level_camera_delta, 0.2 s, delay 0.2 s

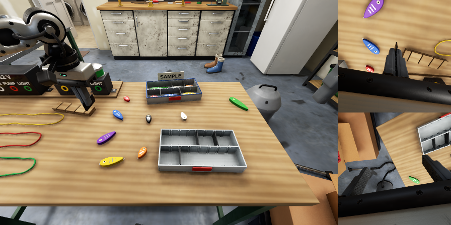R 308 137 168, 0 100 0, -98 0 18, 110. L -264 285 339, 0 100 0, -99 0 13, 1. Base. Head 6 45. Camera 1225, 0 70 71, 100 0 0

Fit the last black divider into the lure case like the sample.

R500500500 L599500458499497499499 E499500
